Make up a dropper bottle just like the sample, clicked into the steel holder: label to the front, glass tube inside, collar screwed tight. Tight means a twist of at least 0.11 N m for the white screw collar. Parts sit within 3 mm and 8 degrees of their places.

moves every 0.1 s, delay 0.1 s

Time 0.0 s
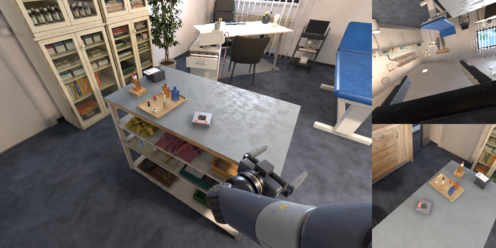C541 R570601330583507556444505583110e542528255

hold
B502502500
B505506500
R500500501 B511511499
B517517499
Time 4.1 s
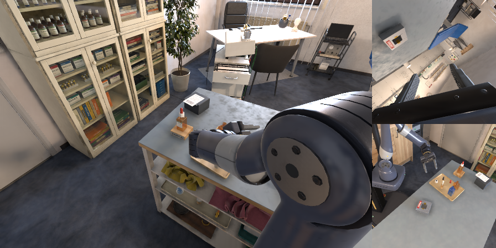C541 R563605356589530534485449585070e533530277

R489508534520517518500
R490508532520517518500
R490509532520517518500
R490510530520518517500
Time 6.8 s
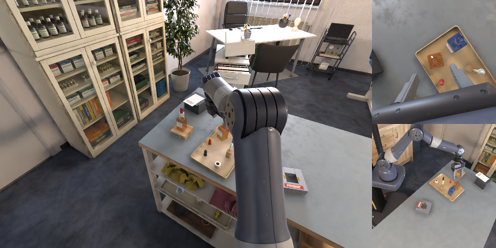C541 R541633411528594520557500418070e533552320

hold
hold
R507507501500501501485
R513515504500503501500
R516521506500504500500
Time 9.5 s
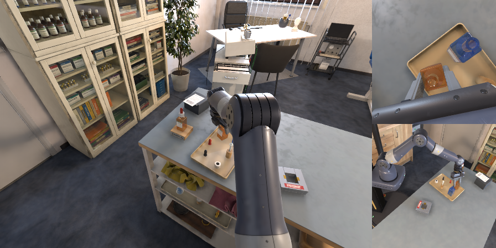C541 R549649414529594518553500415042e536559327

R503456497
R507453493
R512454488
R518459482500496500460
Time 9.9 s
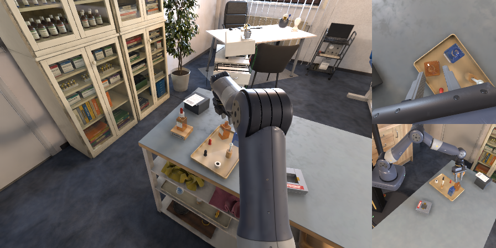C541 R550631412529594518553500415036e537553321

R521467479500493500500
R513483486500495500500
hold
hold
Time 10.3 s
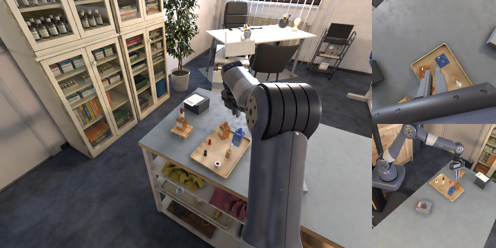C541 R557620406527594520559500419006e540545312

R501500499
hold
R500500499500500500540
R495504502500501500540
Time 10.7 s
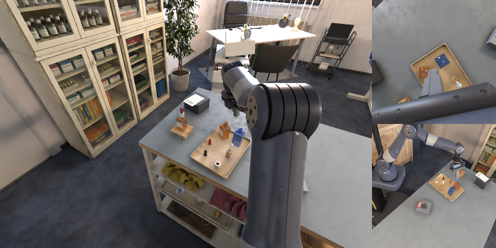C541 R557620406527594520559500419000e540545312

R489510506500502500540
R483518510500504500540
R479523512500505500540
R480521511500504500539
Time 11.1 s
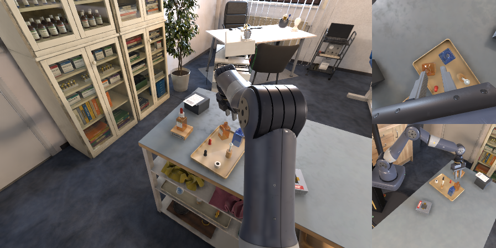C541 R551626409528594518555500417036e538548316

R486516508
R493509504501501500500
hold
hold
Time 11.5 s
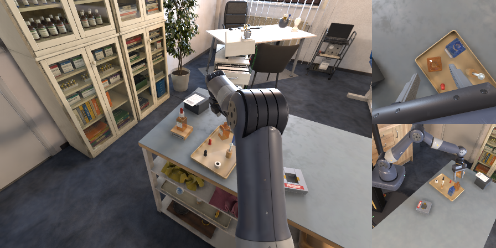C541 R546632413529594518552500415070e535553321

hold
hold
R505507501500504500485
R509516503500508500500
R511523504500511500500
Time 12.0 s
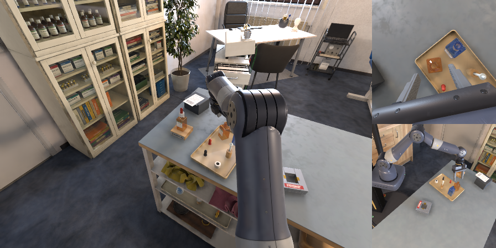C541 R547635413530594517549500413060e535554322

R511524504500511499500
R508524502500507499500
R503522501
R501520499
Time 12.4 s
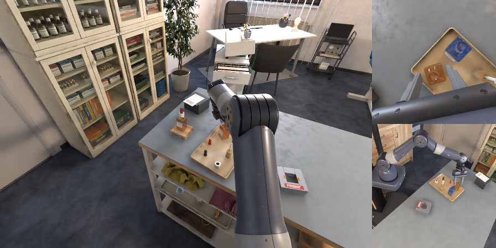C541 R550645415532594512538499407055e536561328

R500518499
R500510499
hold
hold
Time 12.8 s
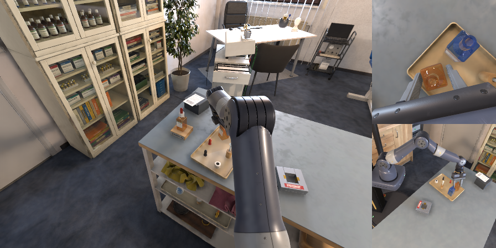C541 R550652415532594513538499407055e535563330

R501499499500500501460
R501499499500500501460
R501499499500500500460
R500499499500500500460
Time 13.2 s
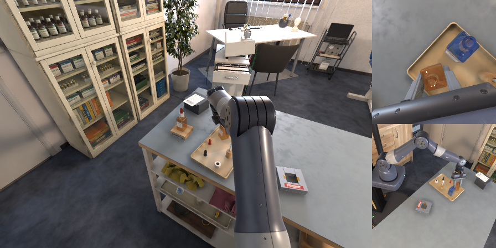C541 R550651415531594513538500407042e536563330

R500499499500500500490
R500499499501500500490
R500499499501500500490
R500499499500500500500
R501499499
